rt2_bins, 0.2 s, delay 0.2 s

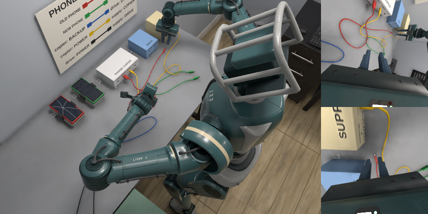R 567 -333 64, 1 0 -100, -96 -28 -1, 21. L 387 45 161, 33 -66 -67, 1 -71 70, 24. Base. Camera -4 568 1122, 27 -44 -85, -80 -60 5

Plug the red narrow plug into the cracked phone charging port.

0 128 129 123 128 128 128 207 128 128 128 128 128 128 199 128 128 128
